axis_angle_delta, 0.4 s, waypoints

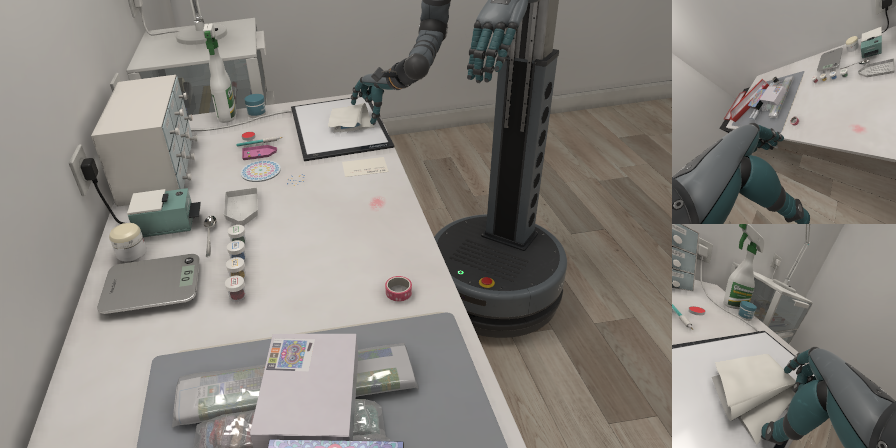R 285 -299 780, 13 -35 -93, -31 -90 30, 54, tips 15 -2 124, 15 91 126, 6 43 74, -10 40 66, -21 39 59. L 479 150 1048, 0 0 -100, -100 0 0, 96, tips 15 12 123, 21 -106 124, 4 -106 125, -13 -107 122, -28 -104 102. Camera 1471 608 1459, -61 -54 -58, -61 78 -9

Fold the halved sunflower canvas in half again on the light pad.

right position: -0.1 0.2 0.3; rotation: -0.43 -0.70 -0.57 13.0; gripper: 5.0; thumb: 0.0 0.3 0.1; index: 0.0 -0.1 0.0; middle: 0.0 0.0 0.1; ring: 0.0 0.0 0.0; little: 0.0 0.0 -0.1
left position: -0.1 0.0 0.1; rotation: 0.18 -0.98 -0.01 0.1
